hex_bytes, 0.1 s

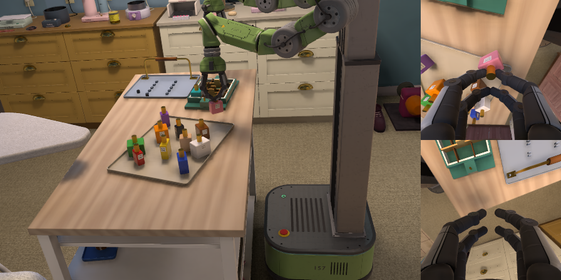R -30 563 1982, 0 100 0, -88 0 47, 14, tips 18 -15 146, 18 15 147, -18 15 146, -18 -14 146. L -47 662 1472, -3 96 -26, 99 0 -11, 11, tips 18 13 146, 18 -14 146, -18 -6 143, -18 5 143. Base. Camera 768, -5 49 87, 100 9 0

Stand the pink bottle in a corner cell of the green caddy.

800800800800800800E4380080080080080080080080080080080080089781A7BE7B681271BFFF800800800800800800800800800800800800800800800
